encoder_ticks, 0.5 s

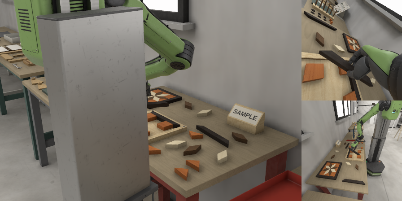R joints -23 51 91 -52 73, 347 -560 111, -2 -21 -98, 68 -72 14, 19, tips 15 30 124, 24 64 125, 6 64 125, -10 43 56. Torso joints 928. Base. Camera -783 466 683, 68 -64 -34, -70 -72 -4
1786,2630,3086,1456,2874,19,15,30,124,24,64,125,6,64,125,-10,43,56,928,0,0,2048

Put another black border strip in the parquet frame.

1560,2740,3107,1728,2917,4,16,45,120,23,57,123,6,57,122,-10,43,56,928,0,0,2048
